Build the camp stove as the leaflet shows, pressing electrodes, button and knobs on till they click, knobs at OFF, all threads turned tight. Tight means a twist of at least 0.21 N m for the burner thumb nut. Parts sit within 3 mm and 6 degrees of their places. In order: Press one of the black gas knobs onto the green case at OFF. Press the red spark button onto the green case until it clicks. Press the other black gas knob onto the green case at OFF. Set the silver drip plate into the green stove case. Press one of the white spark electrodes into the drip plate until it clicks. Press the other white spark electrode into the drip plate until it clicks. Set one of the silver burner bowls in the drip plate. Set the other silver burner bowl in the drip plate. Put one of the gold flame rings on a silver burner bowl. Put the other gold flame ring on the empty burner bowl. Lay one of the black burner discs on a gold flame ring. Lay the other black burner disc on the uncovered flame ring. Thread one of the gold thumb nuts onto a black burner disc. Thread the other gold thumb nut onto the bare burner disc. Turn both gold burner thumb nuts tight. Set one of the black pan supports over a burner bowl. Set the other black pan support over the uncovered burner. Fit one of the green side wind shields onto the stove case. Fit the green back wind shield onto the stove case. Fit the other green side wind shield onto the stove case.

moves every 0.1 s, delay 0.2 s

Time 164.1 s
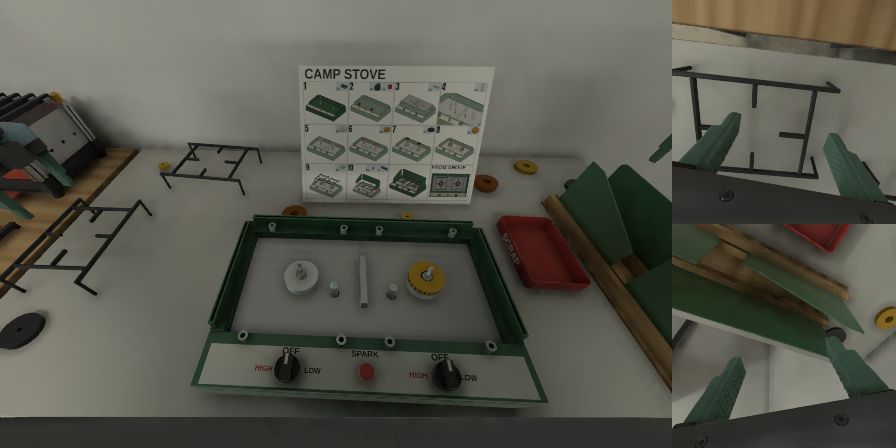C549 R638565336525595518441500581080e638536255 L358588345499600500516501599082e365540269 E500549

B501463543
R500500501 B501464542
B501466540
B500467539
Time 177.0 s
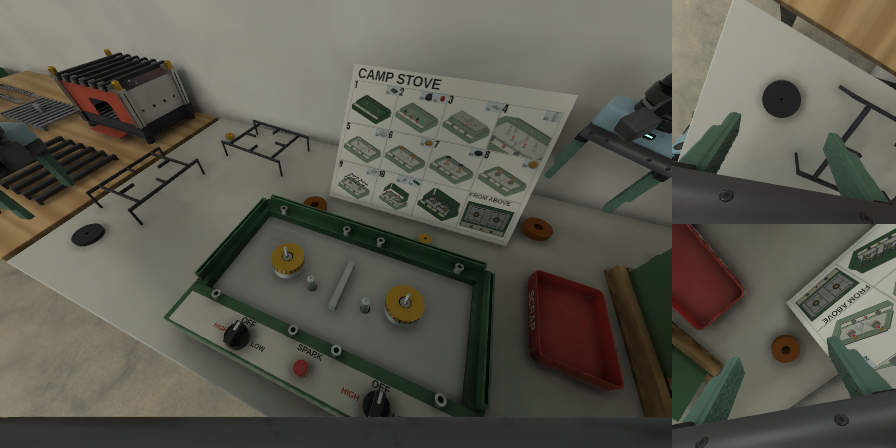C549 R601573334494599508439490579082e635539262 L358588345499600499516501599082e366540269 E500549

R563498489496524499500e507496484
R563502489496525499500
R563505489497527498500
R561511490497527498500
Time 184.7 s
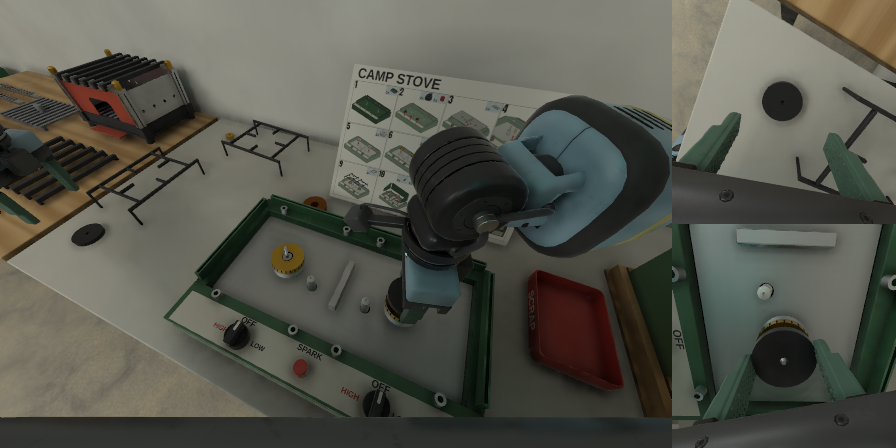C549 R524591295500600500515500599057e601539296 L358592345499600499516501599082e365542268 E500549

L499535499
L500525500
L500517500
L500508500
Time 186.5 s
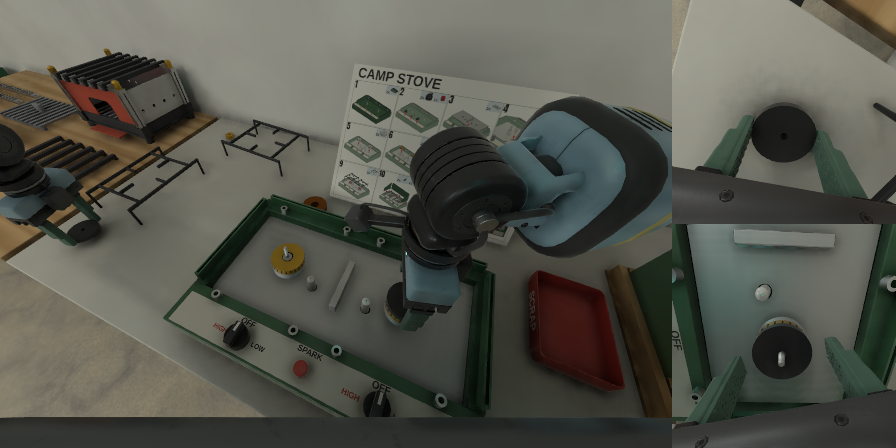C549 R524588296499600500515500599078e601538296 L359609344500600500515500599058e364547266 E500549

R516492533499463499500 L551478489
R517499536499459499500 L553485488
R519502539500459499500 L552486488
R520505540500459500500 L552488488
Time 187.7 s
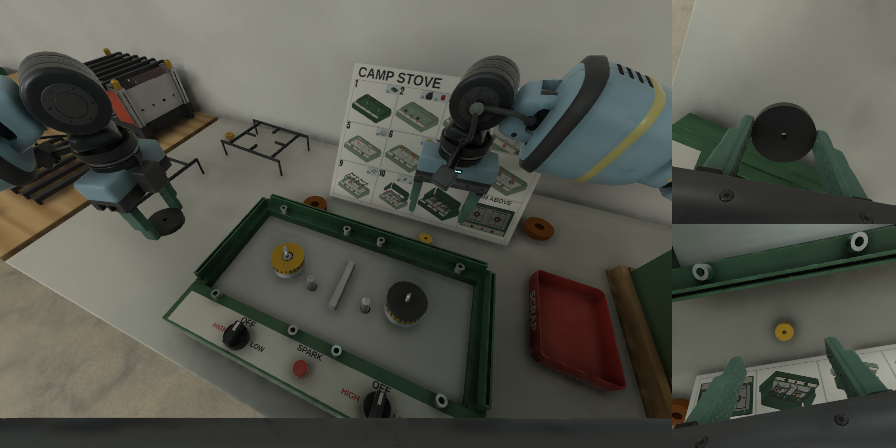C549 R545591338500600499406500534078e607542293 L426585328499600500515500599058e370539275 E500549

L561487485e535490529
L561489485e540491529
L561494486e542493527
L555504488e543498524
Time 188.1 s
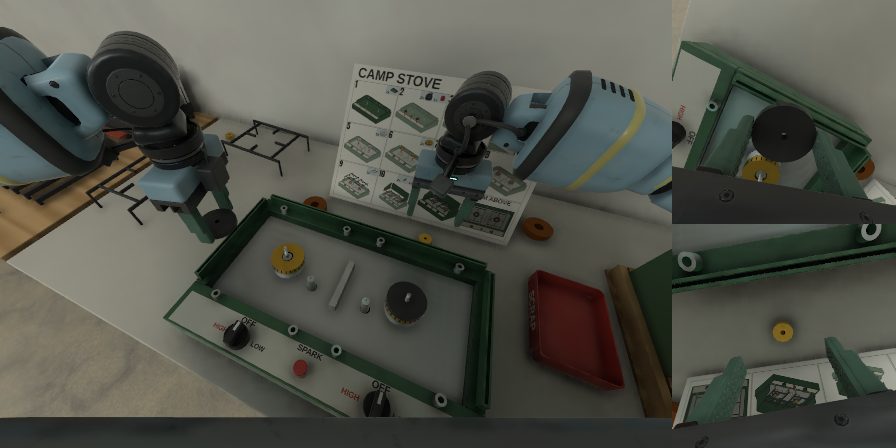C549 R546595339500600500406500534078e606544293 L453579322499600500515500599058e384535288 E500549

L536514492e529504515
L517519496
L505512499
L501505499
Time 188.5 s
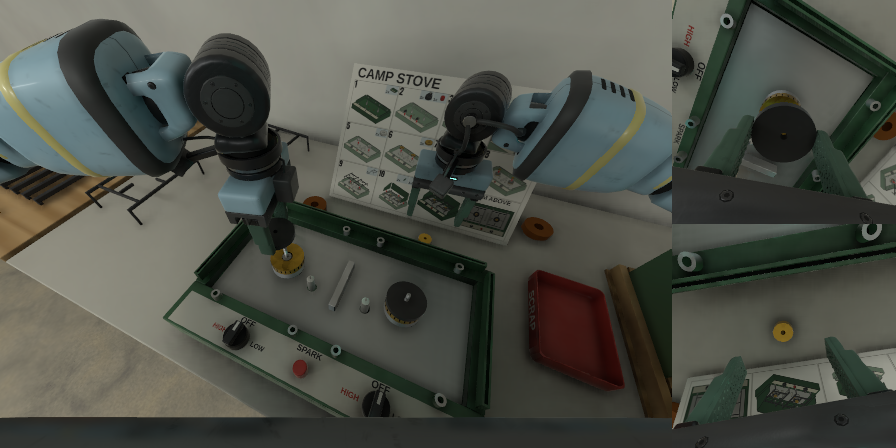C549 R545595339500600500406500534078e606544293 L475581317499600500515500599058e401534298 E500549

hold
hold
R500500500500500500467 L499501500
L499504500499500500500
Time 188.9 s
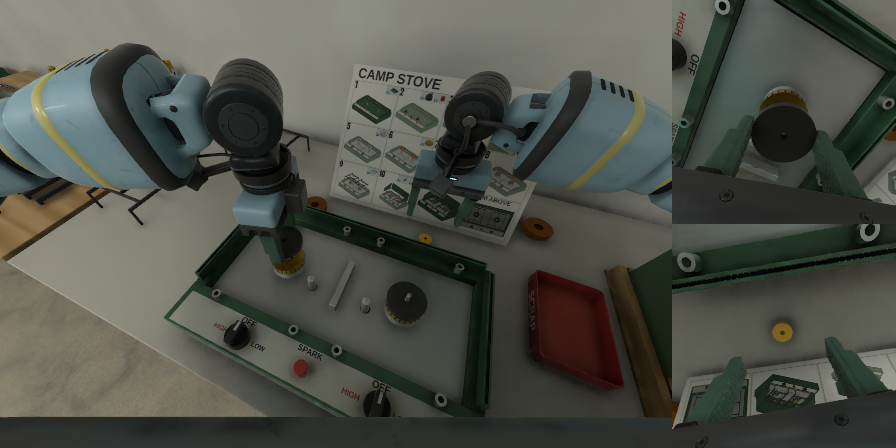C549 R545595339500600500406500534078e606544293 L477584317500600500515500599058e402536299 E500549

L499508500
L500510500
L500507500
hold
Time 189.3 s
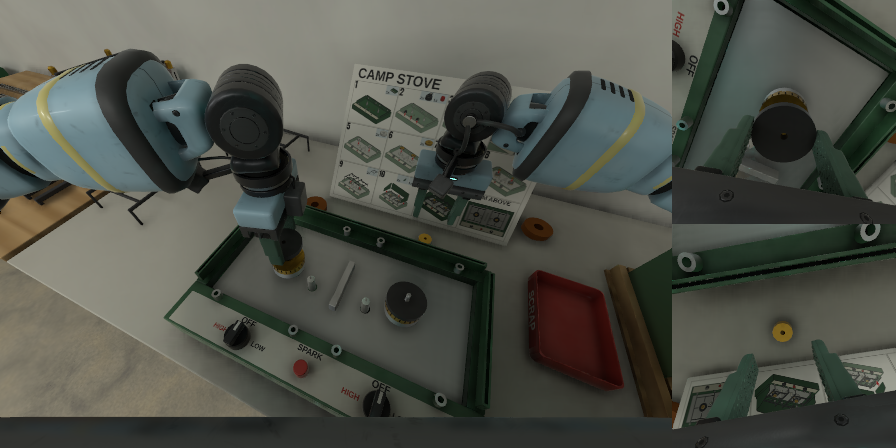C549 R545595339500600500406500534047e607544293 L476586317500600500515500599058e402537299 E500549

hold
L500506500
L500512500
L500514500
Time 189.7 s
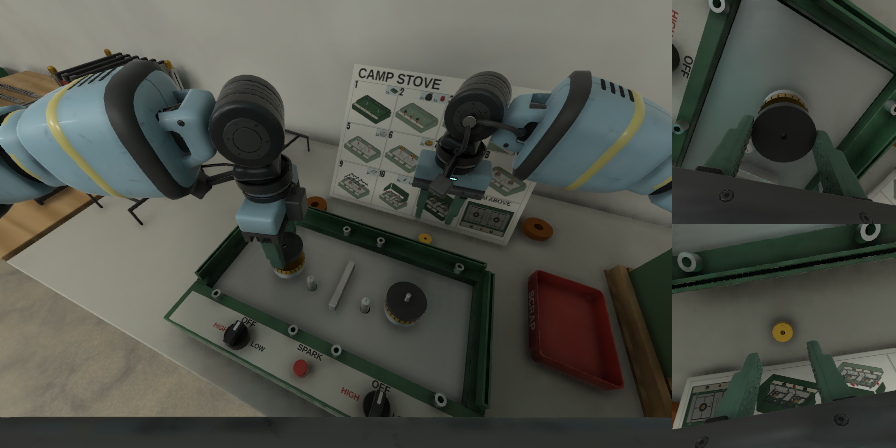C549 R545595339500600500406500534045e606544293 L476588317500600500515500599058e401538299 E500549

L500510500
L500506500
hold
hold
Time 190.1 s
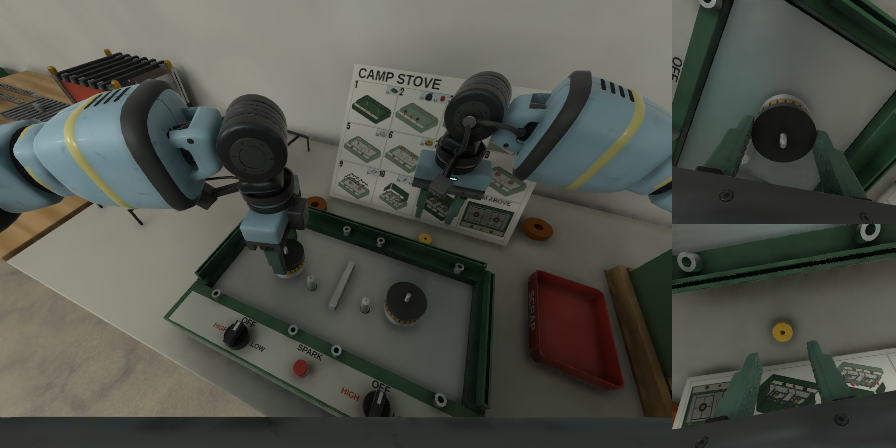C549 R545595339500600500406500534045e606544293 L476593317500600500515501599058e401541299 E500549

R501506500500491500500
R501513500500480500500
R501519500500470500500
R501523501500465499500
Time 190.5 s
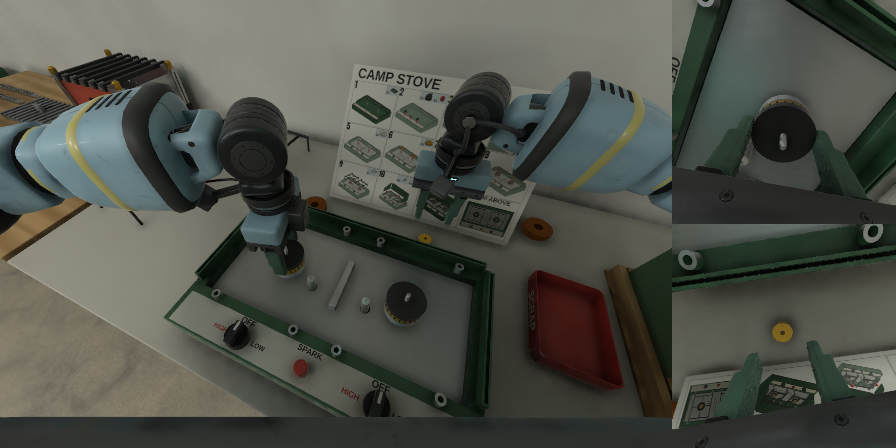C549 R546596339500600500404500529045e607544293 L476593317500600500515500599058e401541299 E500549

R501528501500475499500
R501531500500489500500
R501527500
R501518500
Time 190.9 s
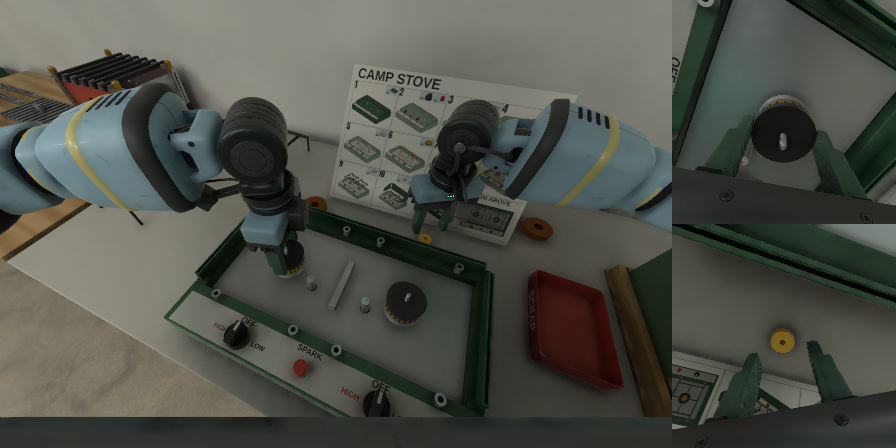C549 R546606339500600500401500486045e607549293 L476593317500600500515500599058e401541299 E500549

R500509500
hold
hold
R500500500
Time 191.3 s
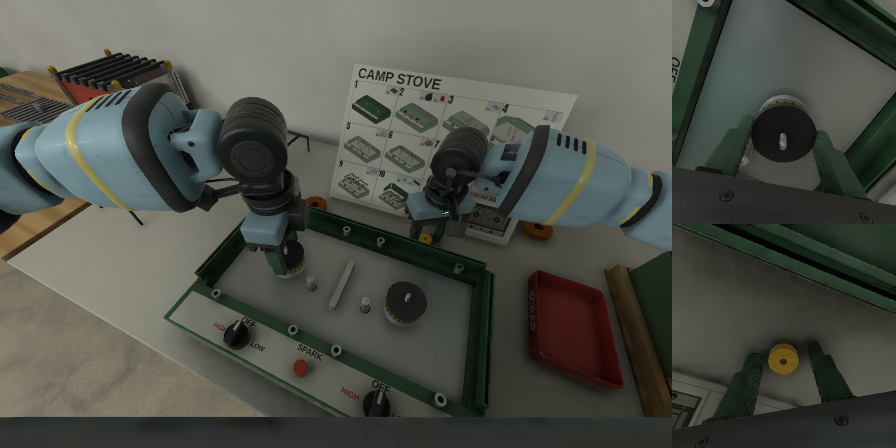C549 R546614339500600500401500484045e607553292 L476593317500600500515500599058e401541299 E500549

R500500500500500500460 L500501500500500500520
R500500500500500500460
R500500500500500500460
R500500500500500500472
R500498500 L500498500
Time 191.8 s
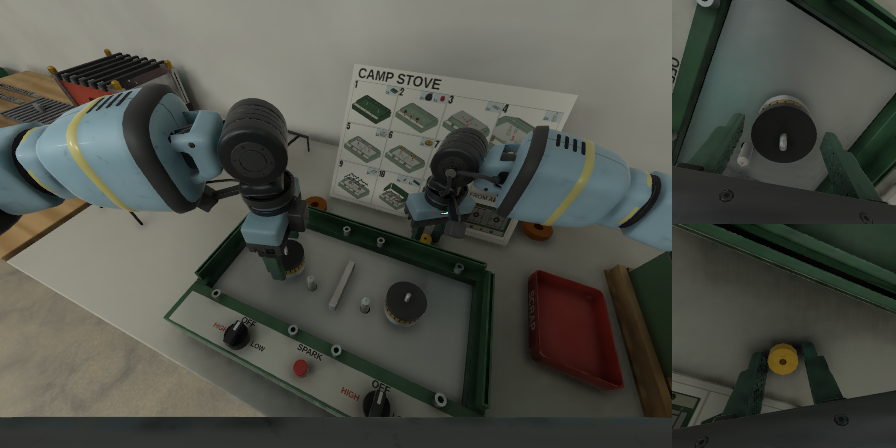C549 R546614339500600500401500484028e607553292 L476594317500600500515500599078e401541299 E500549

R499488500 L499488500
R496476501 L496476500
R490466501 L483471500500498500500e485483492
R482460501500498500500 L468473499500494500500e473484485
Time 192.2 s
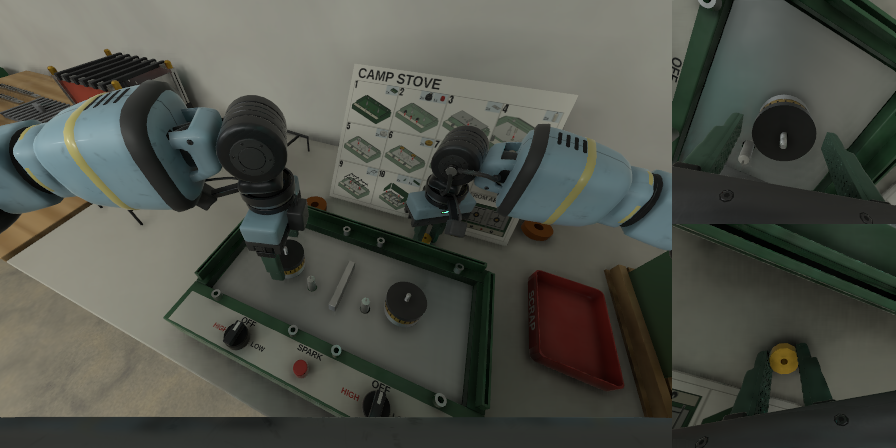C549 R546612339500600500401500484025e607552292 L476592317500600500515500599078e401540299 E500549

R472456502499491499500 L453481499500485500500e462490477
R465456503499484499500 L444491499500477500500
R460457504500481499500 L440499500500476500500
R458459503500482500500 L440503500499478500500
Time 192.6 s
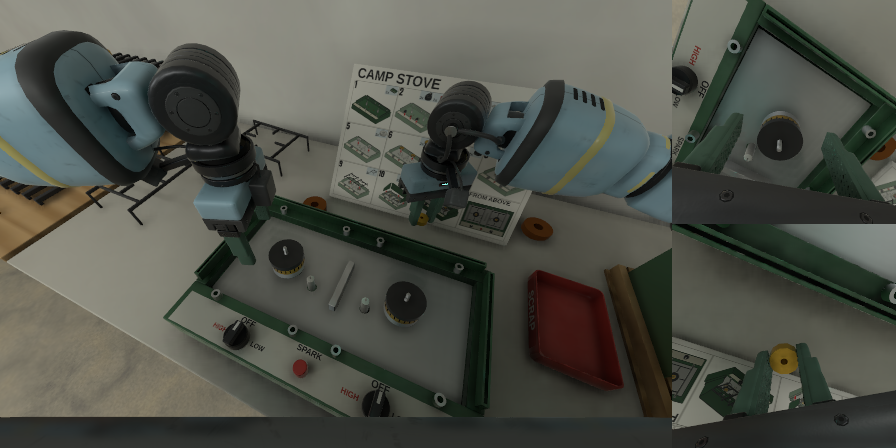C549 R538596340500600500402500478025e601544296 L463581317500600500503500600078e390534293 E500549

R458460503500484500500 L440504500500479501500
R460464504500485499500 L440504499500480501500e465503459
R468472503500488500500e467480506 L440504499500479500500e469502458
R479481501500492500500 L440504500500479500500
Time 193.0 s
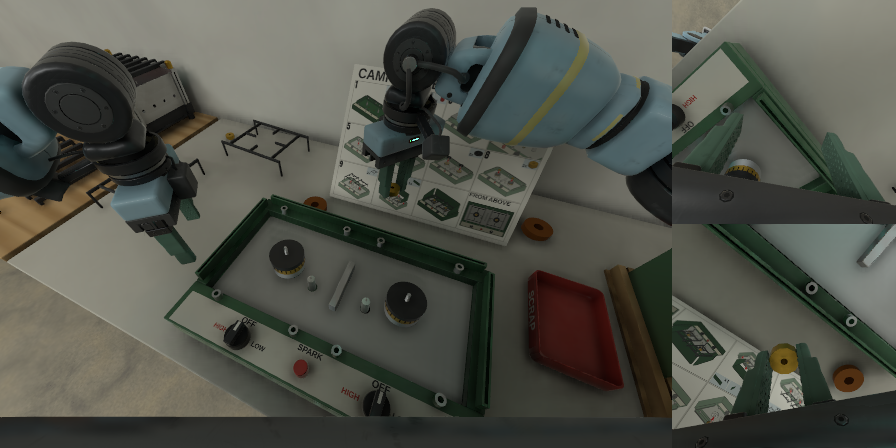C549 R521578342500600500412500453025e585535302 L437581317500600500469500595078e372537277 E500549

R491490501500496500500 L440504500500479501500
L440504500500480501500
L440503500500480500500
R500500500 L440504499500480500500
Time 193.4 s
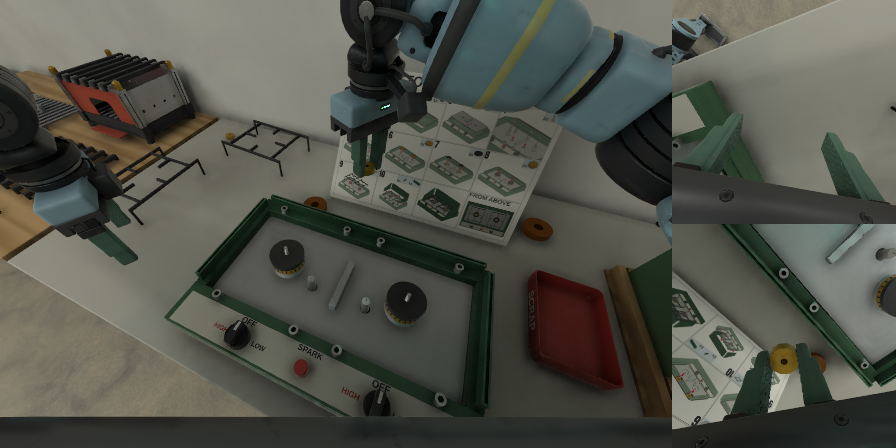C549 R511568342501600500419500441025e575529304 L411583316500600500441500581078e360539259 E500549

L440504499500479501500
L441504500500479501500
L440504500500479500500
L440504500500480500500
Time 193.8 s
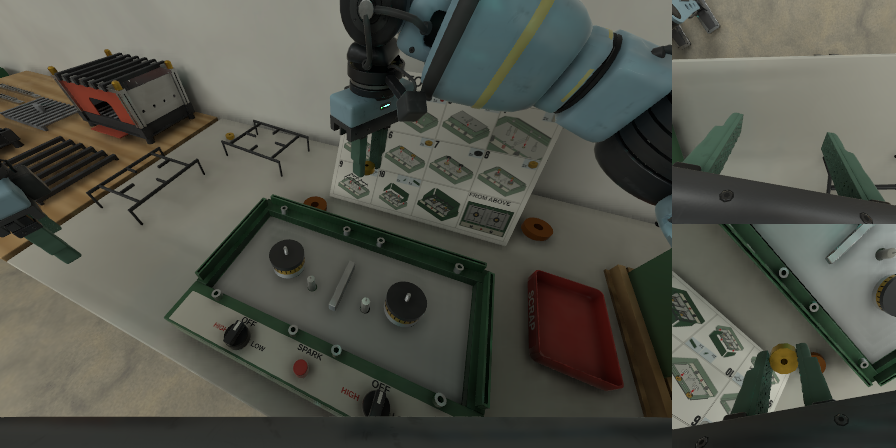C549 R511568343500600500419500442025e575529304 L385585316500600500419500559078e355541245 E500549

L441504500500480500500
L445503500500481501500
L457503500500486501500
L472502500500491500500
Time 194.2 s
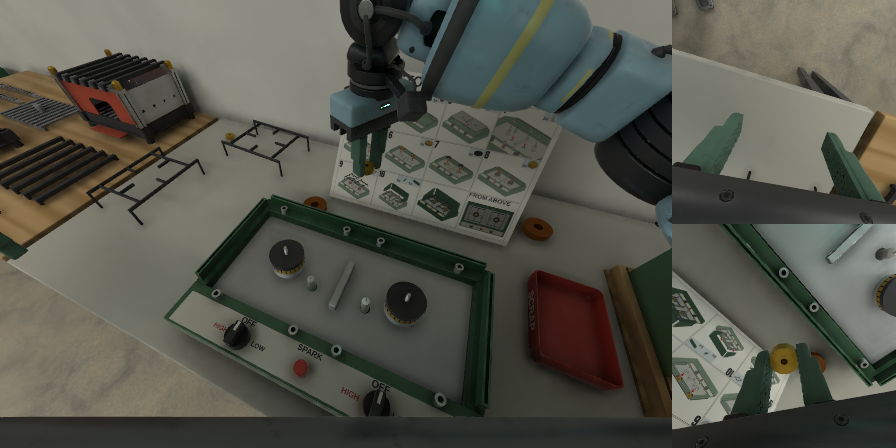C549 R511568343500600500419500442025e575529304 L358586316501600500405501531078e353542239 E500549

L486501500500495501500
L496500500
hold
L500500501501500500500
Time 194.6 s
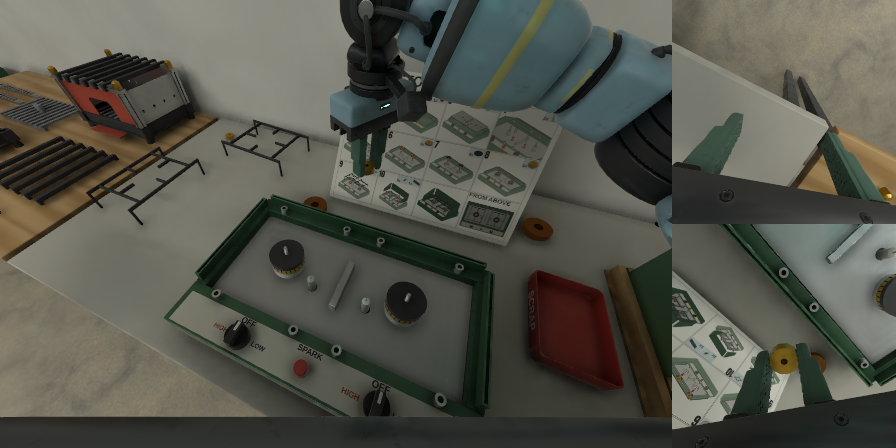C549 R511568343500600500419500442025e575529304 L345587315500600500401500515078e353542239 E500549

hold
L500500500
hold
B500502498
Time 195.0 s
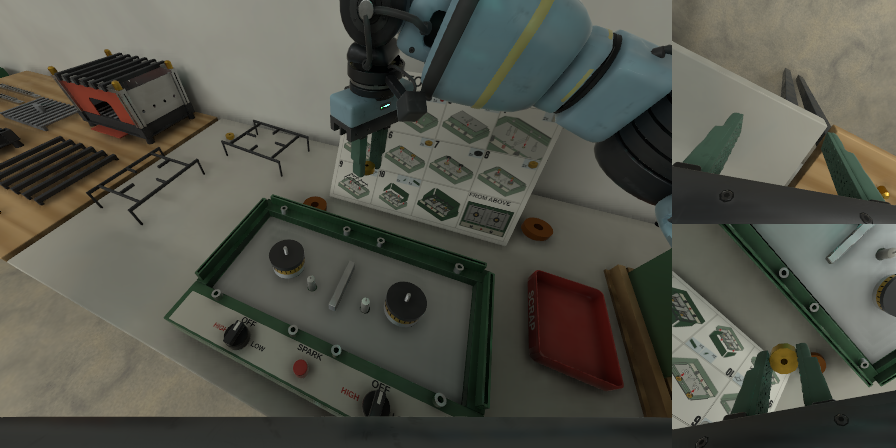C549 R511568343500600500419500442025e575529304 L345587316500600500401500515078e353542239 E500549

B499505494
B498508489
B497511484
B497514480
B497517476
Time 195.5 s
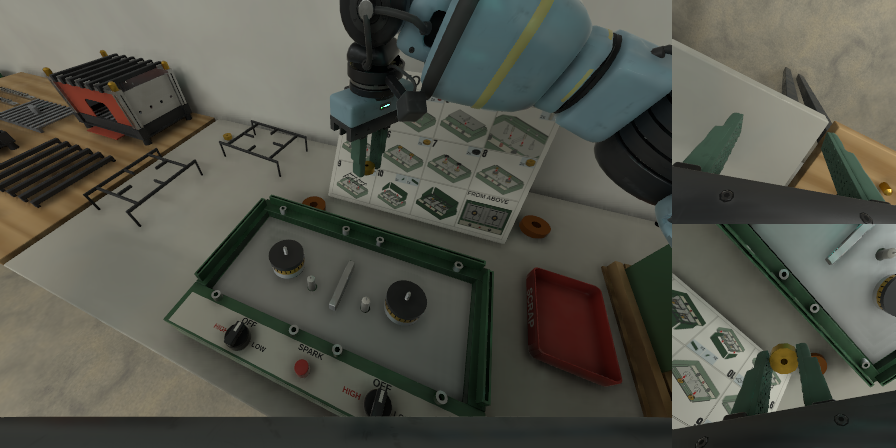C549 R511569343500600500419500442025e575529304 L344587315500600500401500515078e353542239 E500549

B496520472
B495522468
B495525464
B495527461
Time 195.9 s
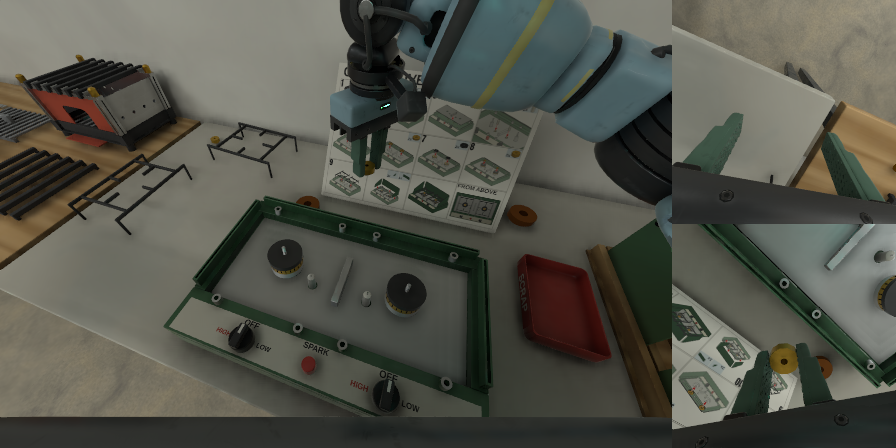C549 R511569343500600500419500442025e575529304 L344587315500600500401500515078e353542239 E500549

B494530458
B494532455
B494534452
B493535450
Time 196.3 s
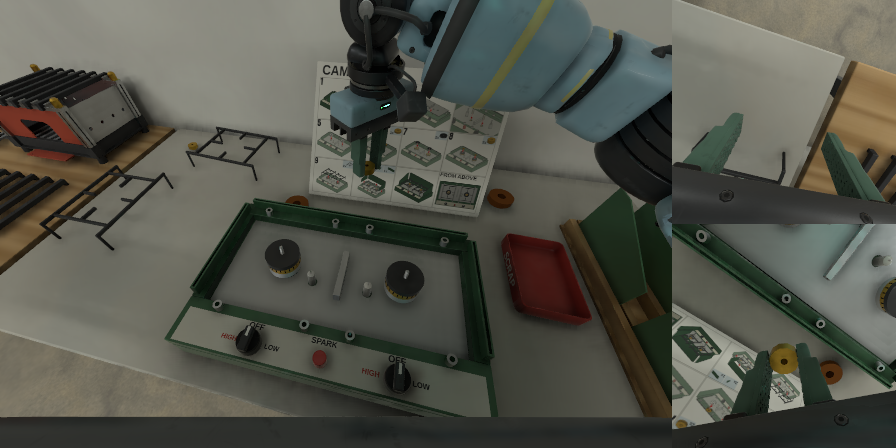C549 R511569343500600500419500442025e575529304 L344587315500600500401500515078e353542239 E500549

B493537448
B493538447
B493539445
B493539445
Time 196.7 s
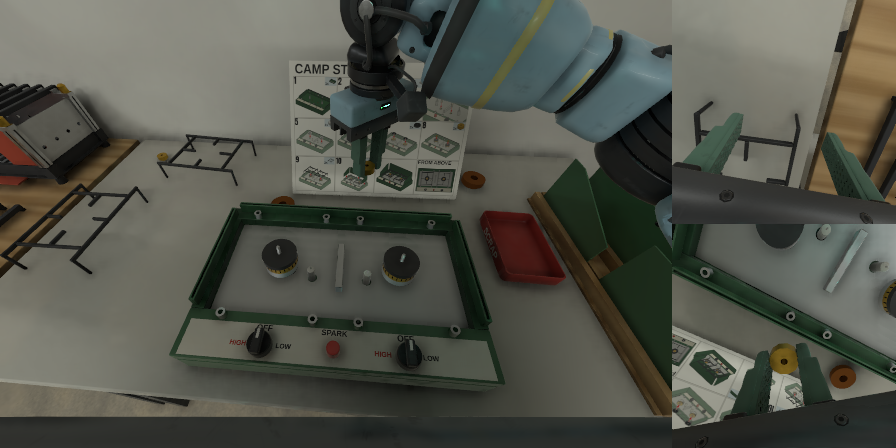C549 R511568343500600500419500442025e575529304 L345587316500600500401500515078e353542239 E500549

B493540444
B493539444
B493539444
B493539445
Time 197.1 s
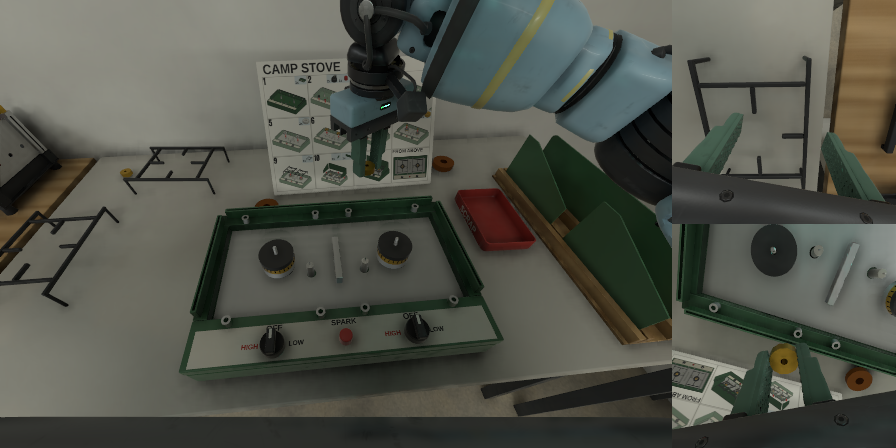C549 R511568343500600500419500442025e575529304 L345587316500600500401500515078e353542239 E500549

B493538447
B493537447
B494536448
B494534451
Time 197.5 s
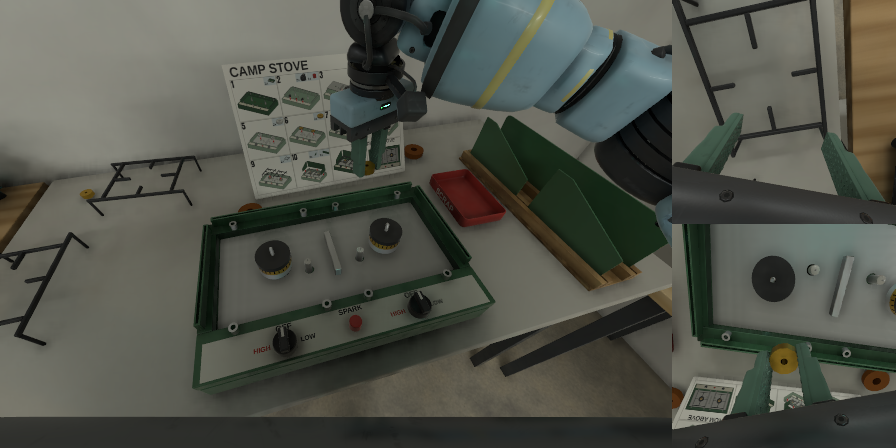C549 R511568343500600500419500442025e575529304 L345587315500600500401500515078e353542239 E500549

B494533454
B494531457
R500500500 B494529460
B495526463
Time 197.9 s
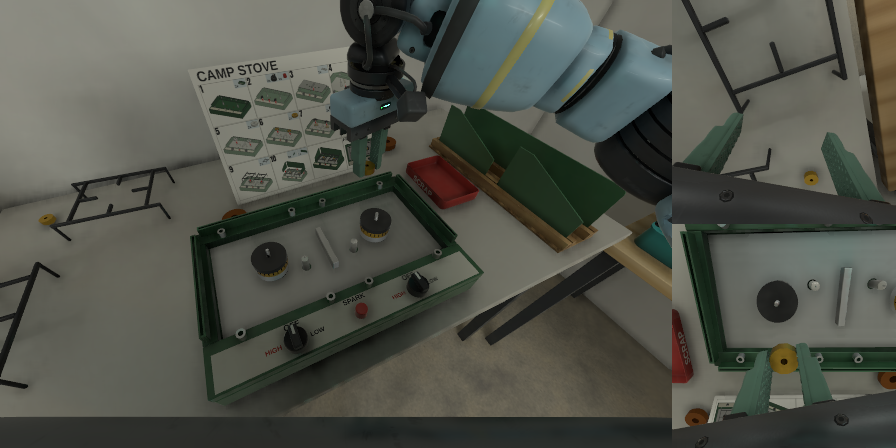C549 R511569343500600500419500442025e575529304 L345587315500600500401500515078e353542239 E500549

B495523466
B496521470
B496518474
B497515479
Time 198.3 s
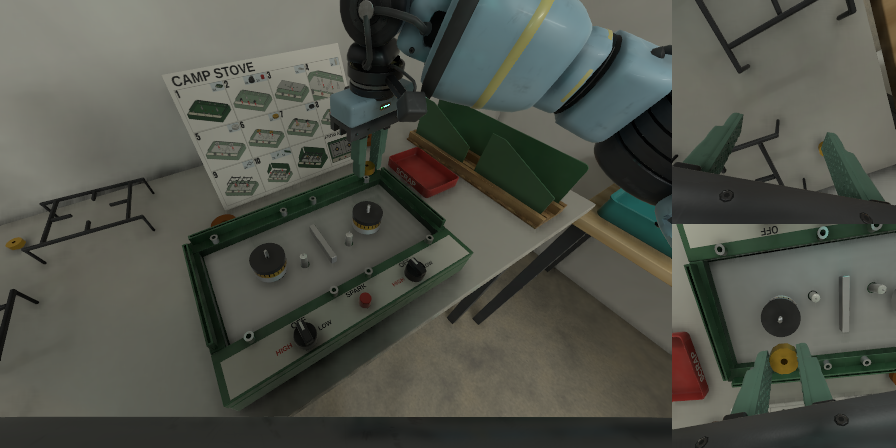C549 R511569343500600500419500442025e575529304 L345587315500600500401500515078e354542239 E500549

B497512483
B498509488
B499506492
hold
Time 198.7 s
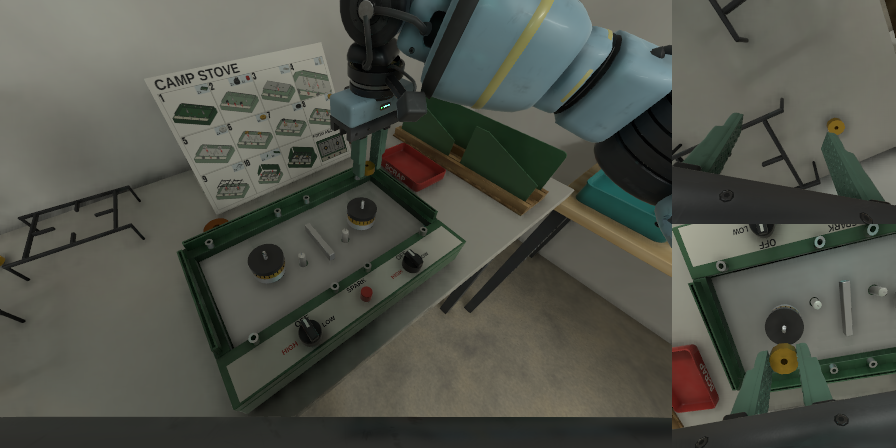C549 R511569343500600500419500442025e575529304 L345587316500600500401500515078e353542239 E500549

hold
hold
hold
hold
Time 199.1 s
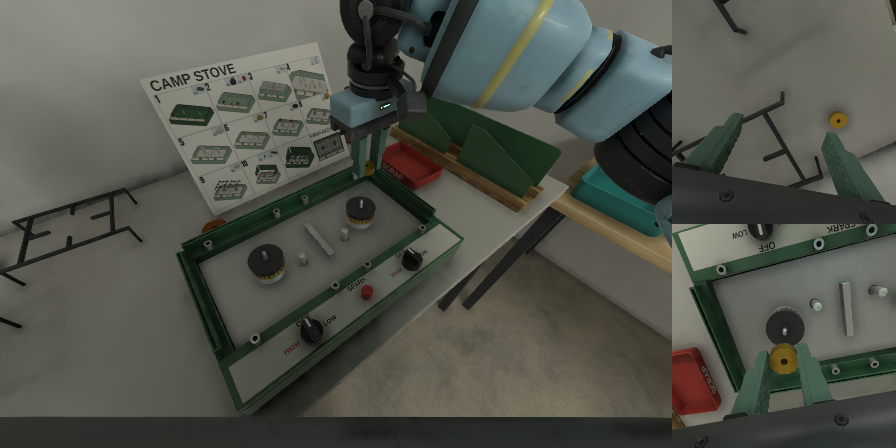C549 R511569343500600500419500442025e575529304 L345587315500600500401500515078e353542239 E500549

R499508501 L488504504500500500467
R500516501 L474508509
R500524502 L463512513
R499527503500501500500 L457514515500499500500
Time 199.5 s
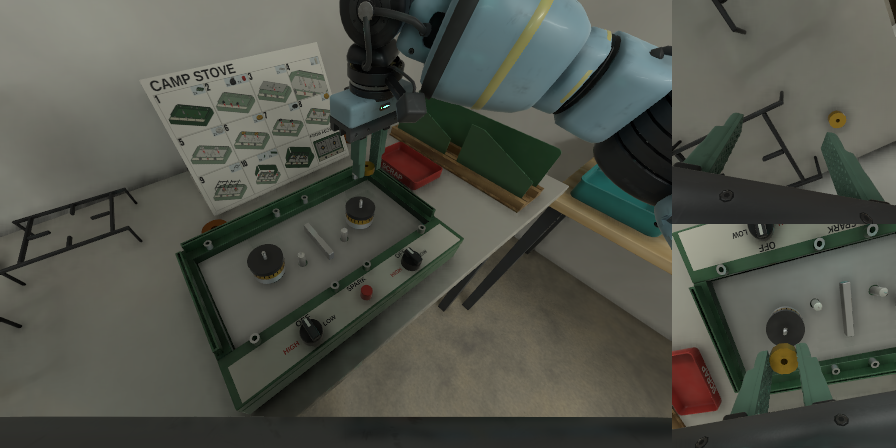C549 R511570343500600500419500442025e575530304 L343588316500600500401500515071e353542240 E500549

R499526502 L460513514
R499519502 L469510511
R500511500 L481505506
hold
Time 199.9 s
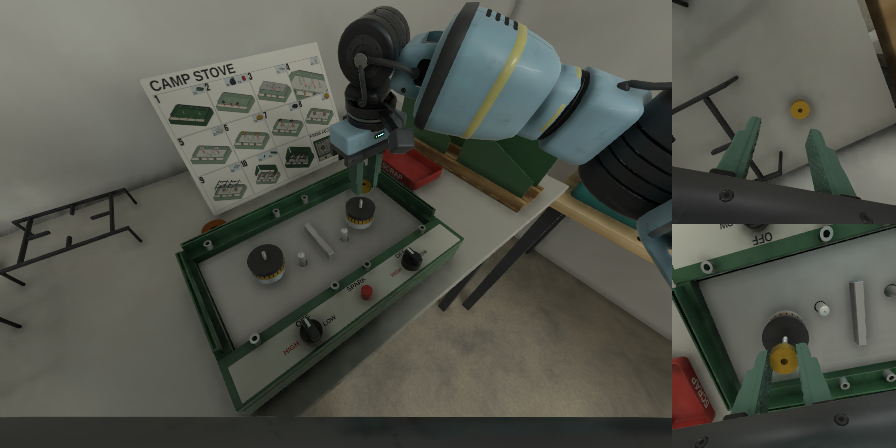C549 R510581343501600500418500442025e575535305 L326593322501600500401501514045e357543251 E500549

R500500500 L499500501
hold
hold
R500502501
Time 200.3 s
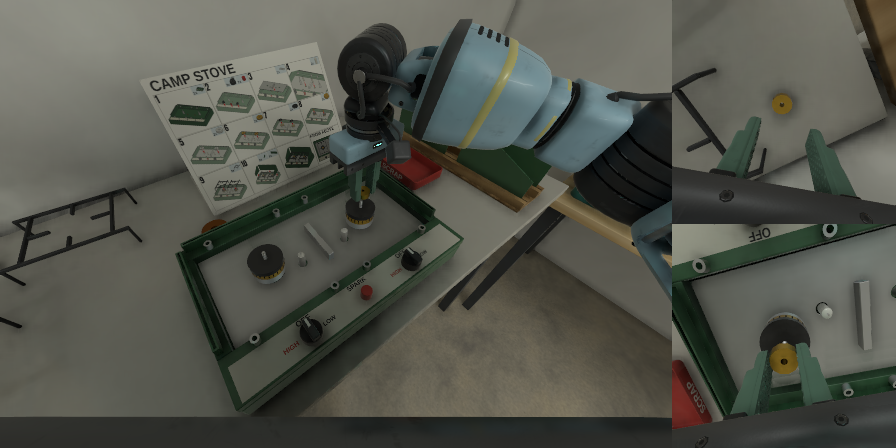C549 R510583344500600500418500442025e576537305 L321594323500600500401500514045e358544256 E500549

R499506502
R499509502
R500511501
R500508500
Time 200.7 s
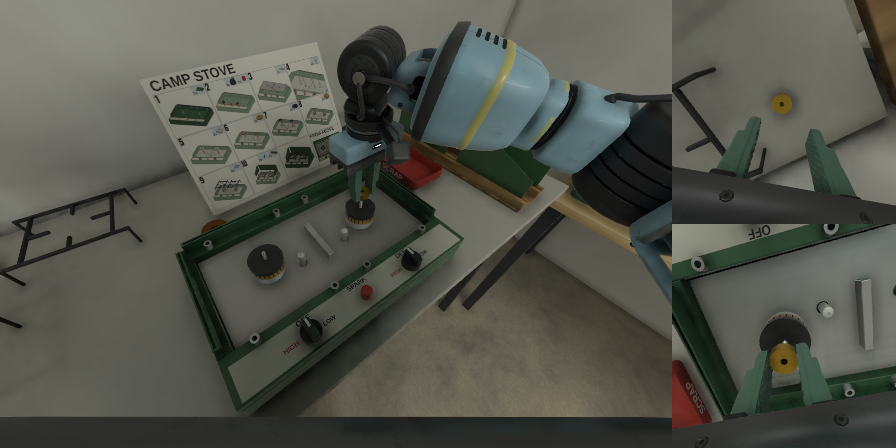C549 R510585344500600500418500442025e575537305 L321594323500600500401500514045e358544256 E500549

hold
hold
R500504500
R500509500
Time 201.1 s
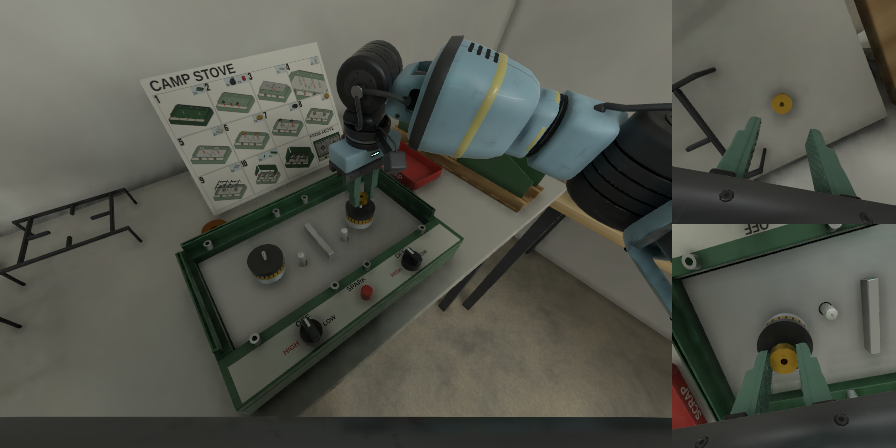C549 R510588344501600500418500442025e575539305 L321594323500600500401500514045e358544256 E500549

hold
R500502500
hold
hold
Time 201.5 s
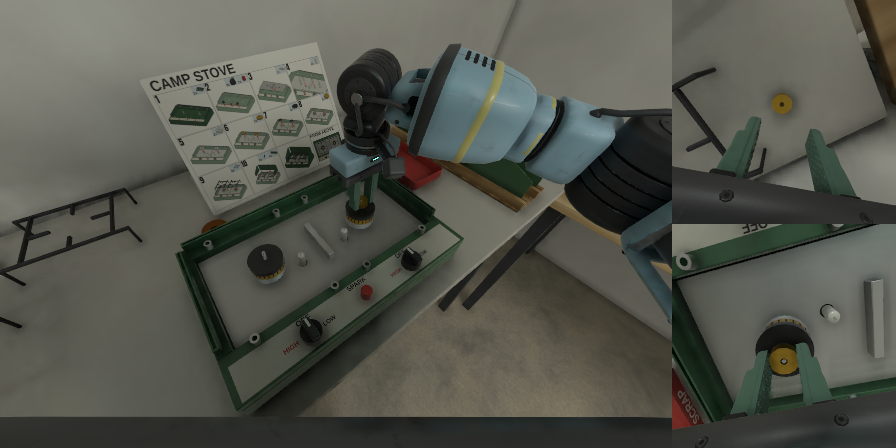C549 R510590344500600500418500442025e575540305 L321594323500600500401500514045e358544256 E500549

L500503500500489500500
L500507499499476500500
L500511499499463499500
L501514499500453499500e499502497
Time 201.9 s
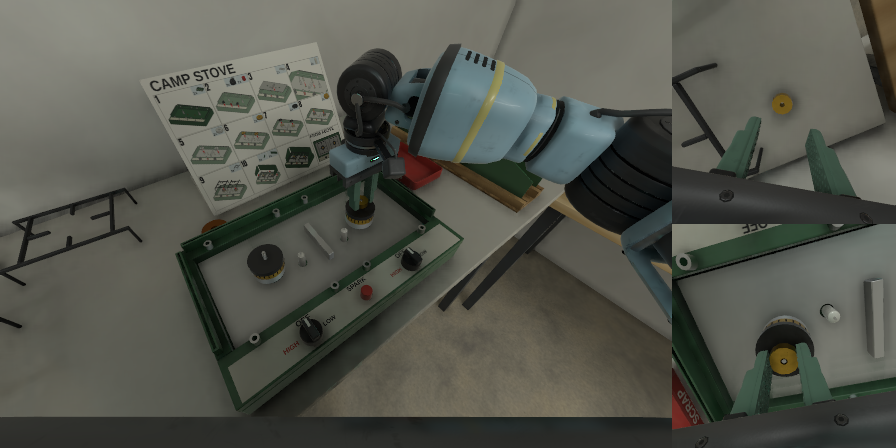C549 R510590344500600500418500442025e575540305 L321595323500600500400500503045e358544256 E500549

L501515499500448499500e499501497
L501515499500449499500
L501522500500463500500
L501528499500480500500
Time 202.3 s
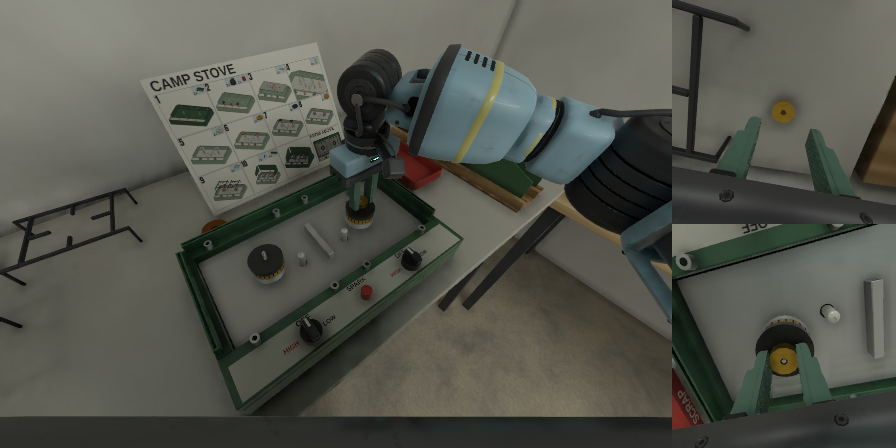C549 R510590344500600500418500443025e575541305 L321601323500600500422500438045e358545255 E500549

L501527499500492500500
L500520500500498500500
L500511501
hold
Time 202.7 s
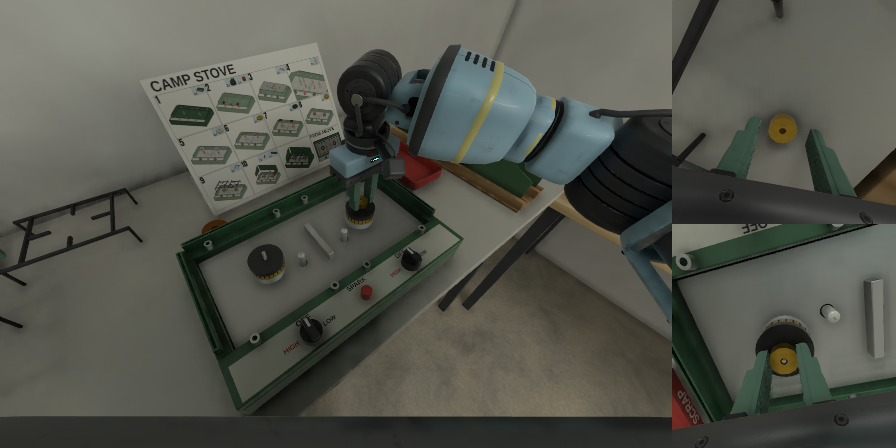C549 R510590344500600500418500443025e575540305 L322612323500600500442500419045e358549255 E500549

hold
hold
L500500500500500500460
L500500500500500500460
L500500500500500500460
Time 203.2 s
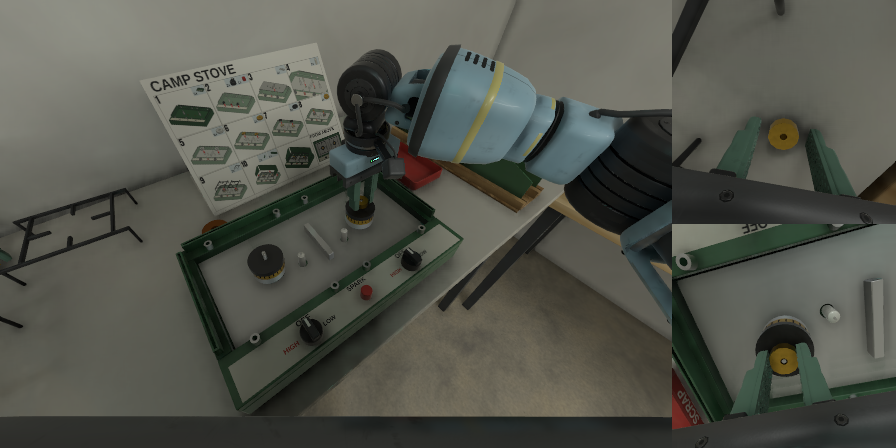C549 R510590344500600500418500443025e575540305 L322614323500600500442500419045e359550255 E500549

hold
hold
hold
L500493500
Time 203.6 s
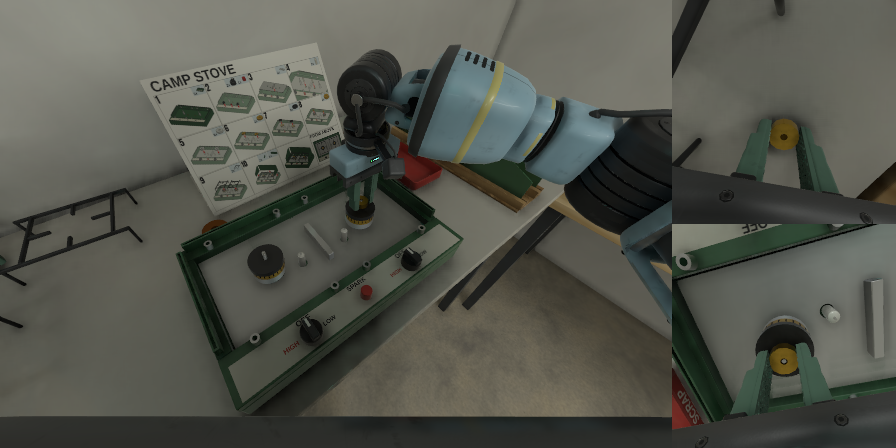C549 R510590344500600500418500443025e575540305 L322614323500600500442500419026e358550255 E500549

L502480500
L509468499
L520462499
L532462498
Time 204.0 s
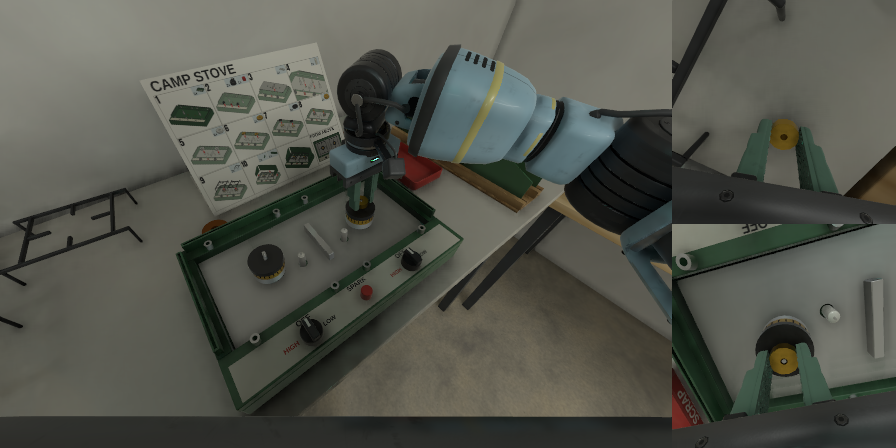C549 R510590344500600500418500443025e576540305 L323608323500600500442500419025e358549254 E500549

L544467497499498499500
L553474497499496499500
L559480497500496499500
L563485496500496499500
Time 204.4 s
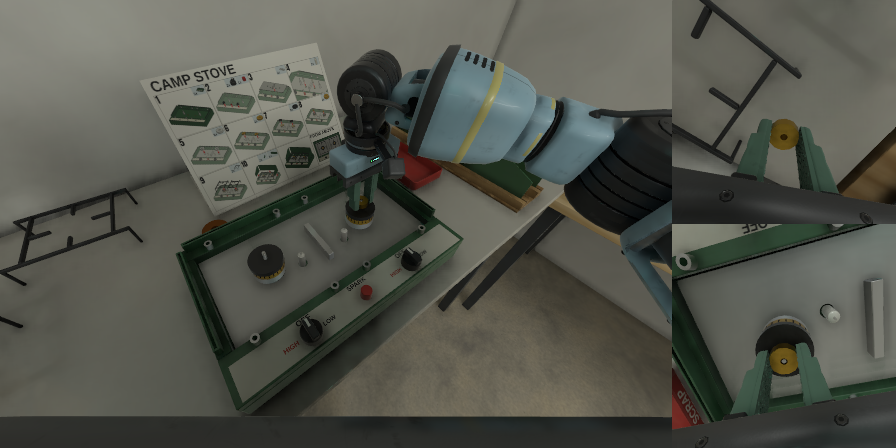C549 R510590344500600500418500443025e575541305 L338593322500600500444500417025e355544247 E500549

L565490496499497499500e499496499
L566492496499497499500e501496504
L566492497500496499500e503497511
L565492497499496499500
